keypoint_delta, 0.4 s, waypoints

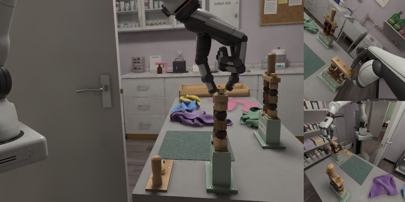R 174 102 657, 4 100 0, 100 -4 4, 13, tips 14 42 176, 30 90 177, 9 64 98, -14 60 88, -31 58 79. Base. Camera 1187, -1 20 98, 100 5 0

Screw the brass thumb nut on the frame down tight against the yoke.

R501500501511499498485500497t496516499i505484498m500500500r500500500l501500499 B500500500
